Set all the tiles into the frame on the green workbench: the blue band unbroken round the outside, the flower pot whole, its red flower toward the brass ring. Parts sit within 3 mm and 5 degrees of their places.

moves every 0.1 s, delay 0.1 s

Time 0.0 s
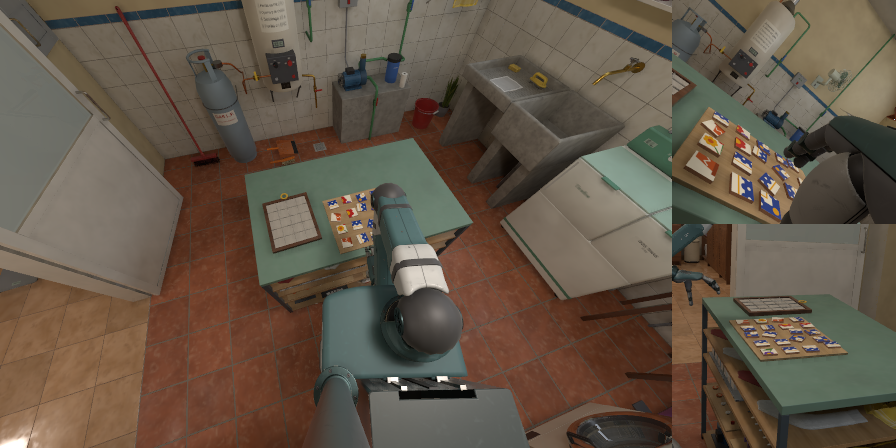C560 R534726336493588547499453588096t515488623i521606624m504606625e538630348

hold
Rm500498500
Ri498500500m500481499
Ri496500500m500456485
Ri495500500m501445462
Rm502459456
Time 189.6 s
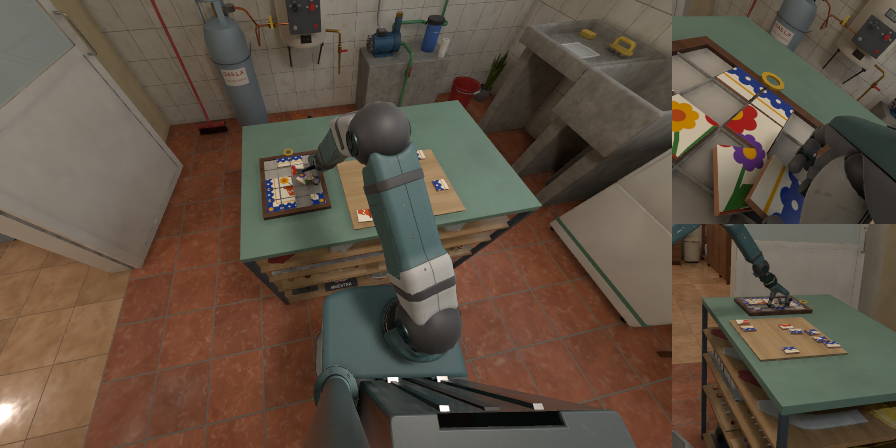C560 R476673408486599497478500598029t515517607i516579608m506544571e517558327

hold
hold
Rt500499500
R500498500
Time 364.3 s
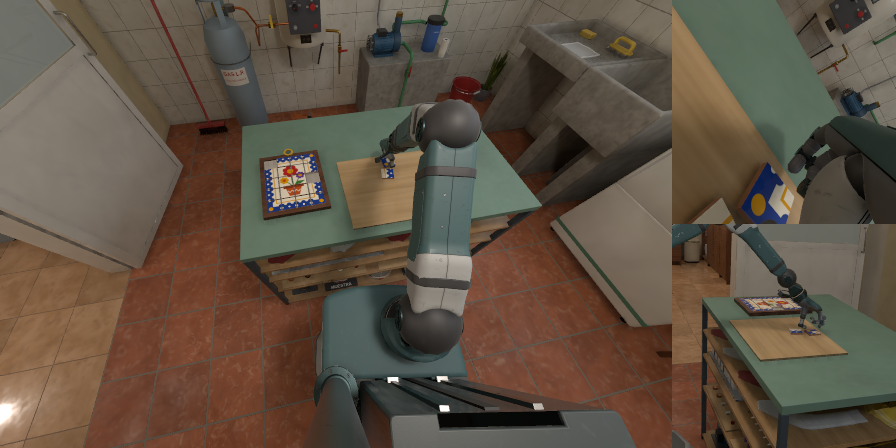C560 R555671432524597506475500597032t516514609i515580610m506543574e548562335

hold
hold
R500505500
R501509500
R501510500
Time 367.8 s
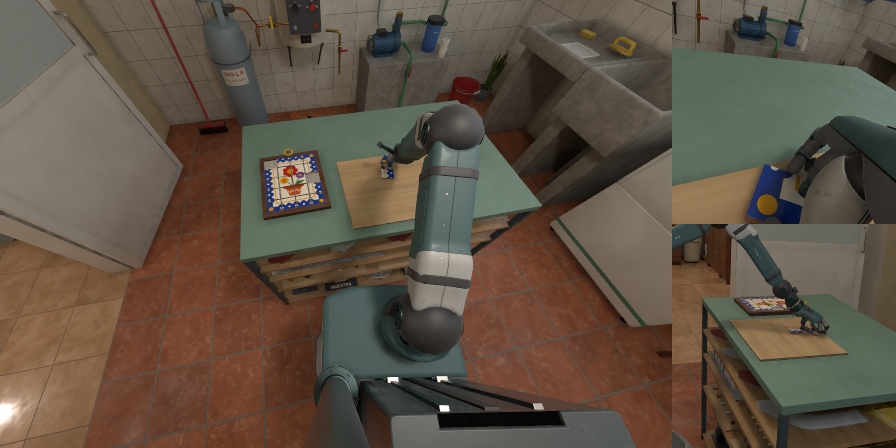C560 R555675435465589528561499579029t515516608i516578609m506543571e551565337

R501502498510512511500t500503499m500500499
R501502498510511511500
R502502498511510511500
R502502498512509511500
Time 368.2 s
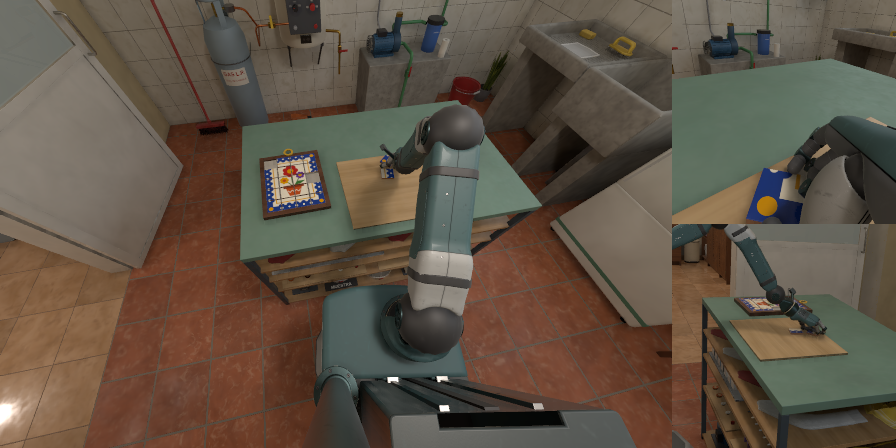C560 R555675435457578546573500569029t515516608i516578609m506543570e552566337

R501502498513509511500i501497500
R501502499512507510500t500504499i501496499
R501502499510505508500i501495499m500500499
R501503498506504506500t500502500i500498500
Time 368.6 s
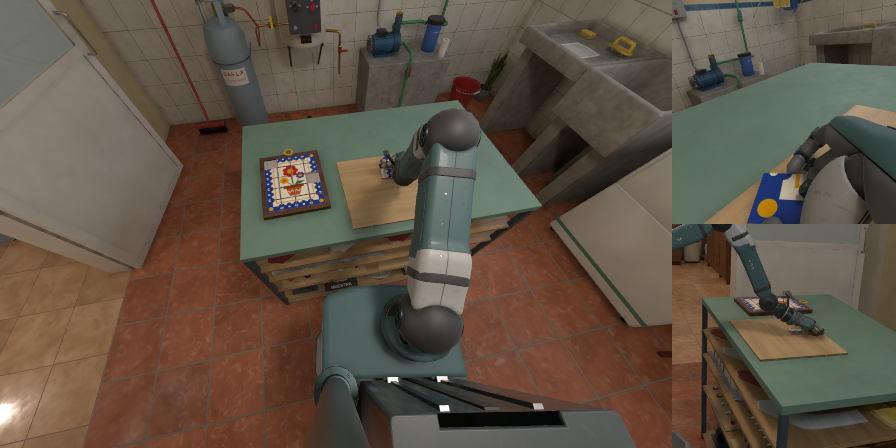C560 R555674435453562563580499560029t515516608i517578609m506543570e552569339

R500503499503502503500t500500501i499500500m501500500
Rt499498502i499503503m500500501
Rt499498504i499503504
Rt500498503
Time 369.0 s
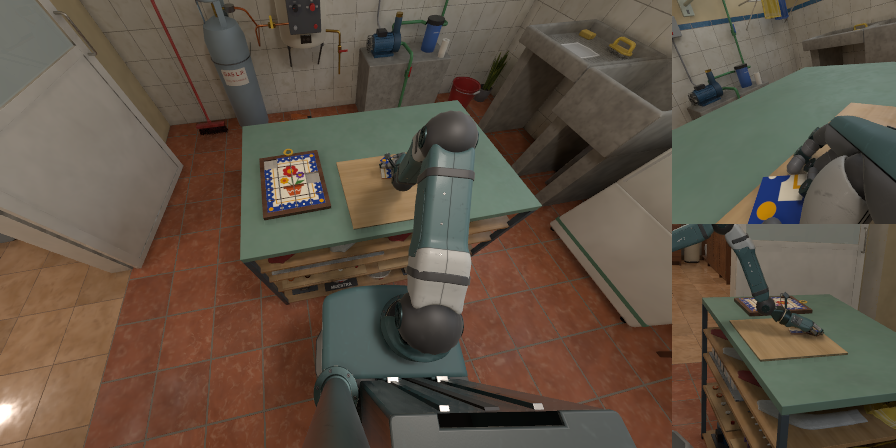C560 R555674435453558567581499558031t514515609i516579611m506543570e552570340

Rt500499502
hold
R499499500m501500500
R499495500m501500499
R499490501500499499500
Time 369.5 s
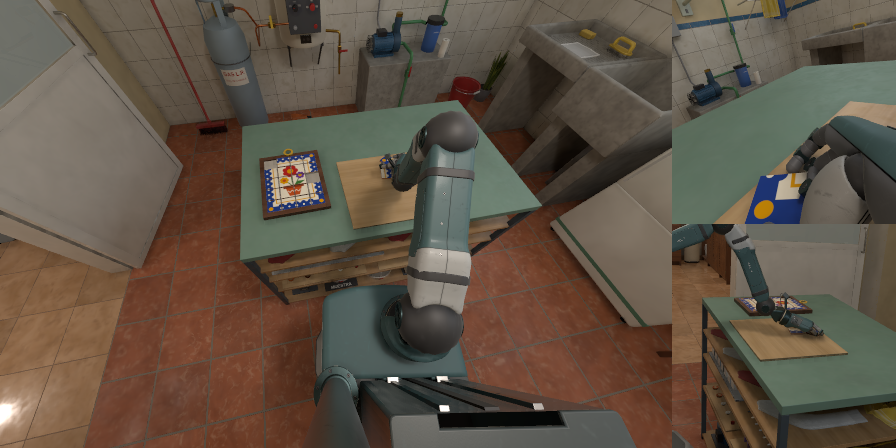C560 R555674435453558567581500558033t514514612i515581614m507543570e552569339

R499489500499497495500t500499500m500500501
R499492500498495490500i500501500m499500503
R499496500497493487500t501500500i500499500m499500504
R499498501497491485500t501506499i500494499m500500501
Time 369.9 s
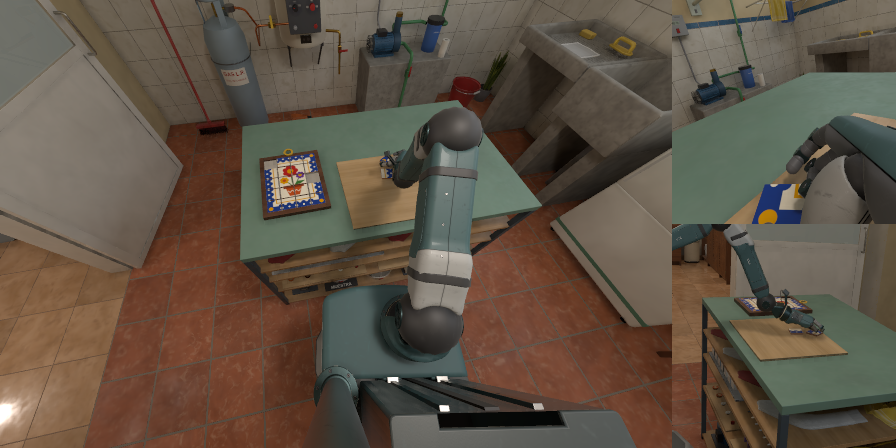C560 R555671435455563563578493562034t514513612i515581614m506543572e552566337

R499498501497491483500t501502500i500498500m500500502
R499499500496490483500t501508498i501493498m500500499
R499499500496490483500t501512497i502489496m500500497
R499499500497490483500t501512497i502488496
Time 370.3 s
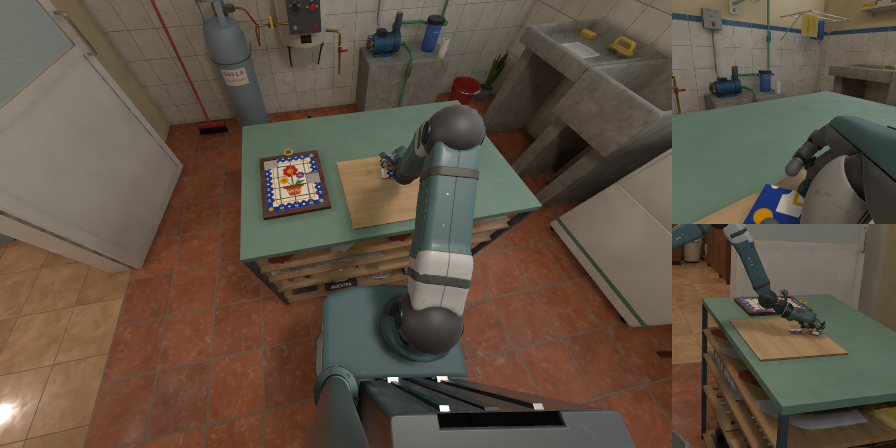C560 R555671434464576554566479573025t515519611i516575612m506543573e552564336

R499499500497490484500t500492500i499508500m500500503
R499499500497490484500t499488500i498512500m500500504
R499499501497490484500
R499499501496490484500
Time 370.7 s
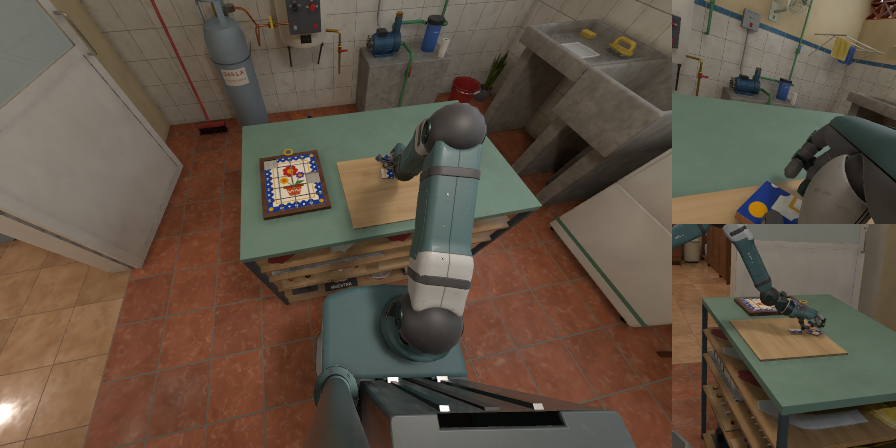C560 R555671434476585546548469582029t515516609i516578610m506543574e551563336

R499499500496490484500
R499500500497490484500
R499500500497489484500
R499500500497489484500
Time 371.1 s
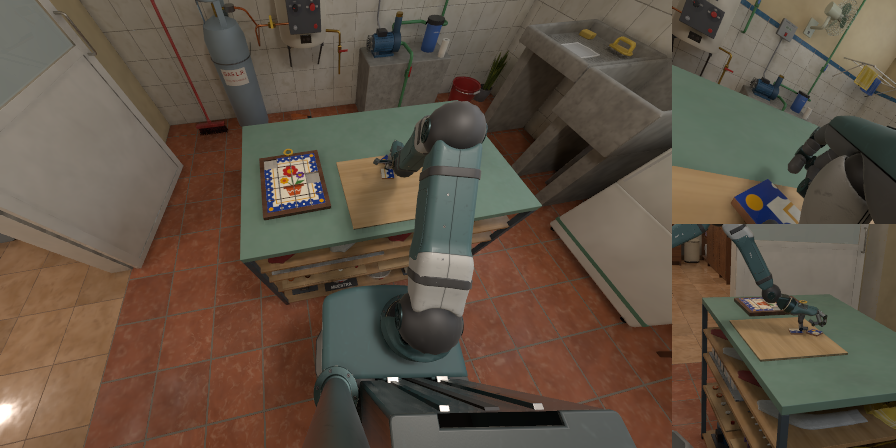C560 R556671434491591540528464589032t515514609i515580610m506543574e550562335

R499499500497489484500
R499499500497489484500
R499500500497489484500
R499500500497489485500
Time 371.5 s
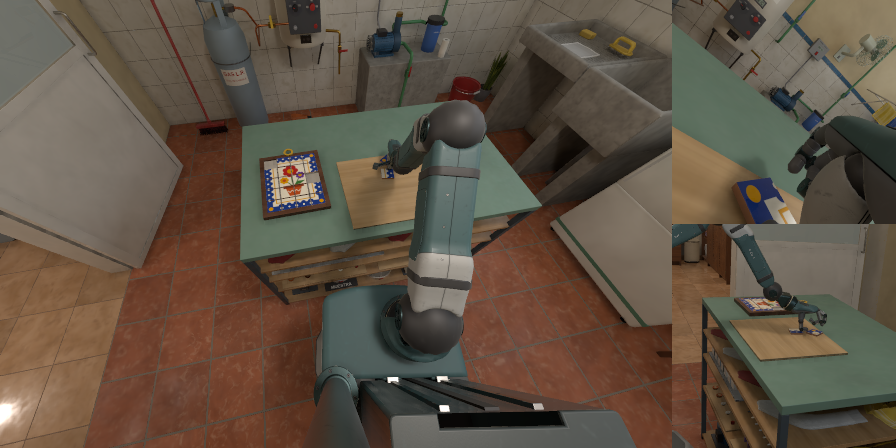C560 R556671434507593536504464593032t515514609i515580610m506543574e549562335

R499499501498489485500
R499499501498489484500
R499500500497489484500
R499501499497489485500
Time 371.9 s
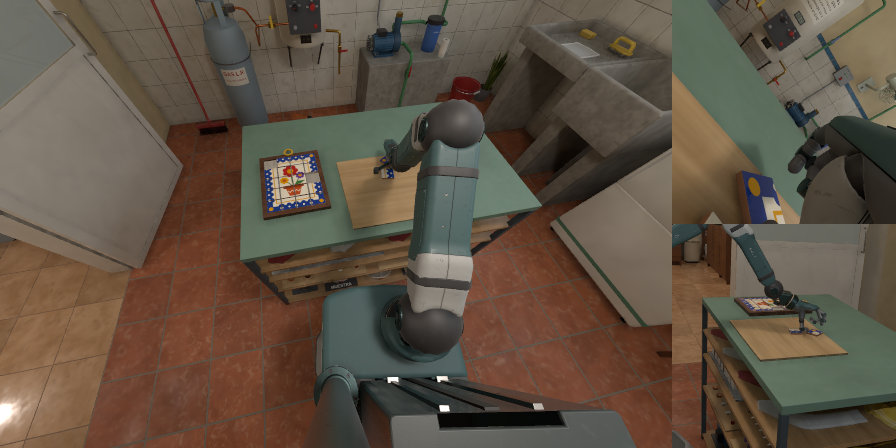C560 R556671434523591535482469593032t515514609i515580610m506543574e549561335

R499500500497489485500
R498500500498489485500
R498500500498488484500
R499501500498488484500
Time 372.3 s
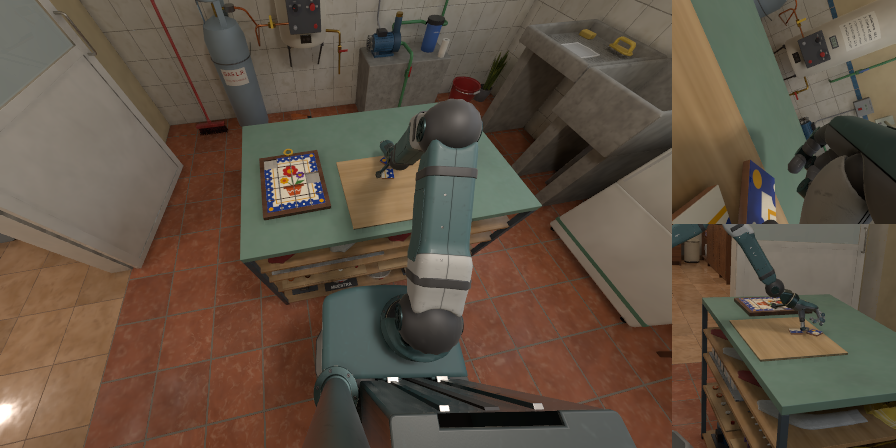C560 R556670434535587536464477590032t515514609i515580610m506543574e548561335

R500500500497489485500
R499500500498489486500
R499500500498490487500
R499501500498491489500
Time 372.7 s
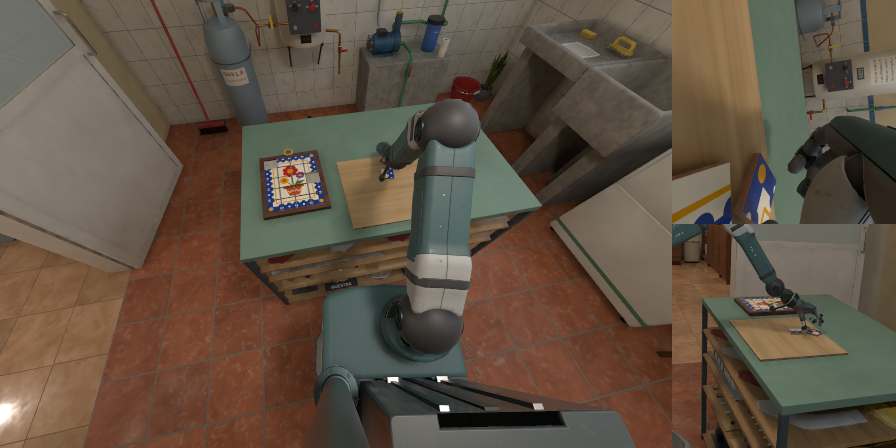C560 R556670434547578540445490583032t515514609i515580610m506543574e547561335

R500501500499494492500
R500501500500496495500
R500500500500498497500
hold
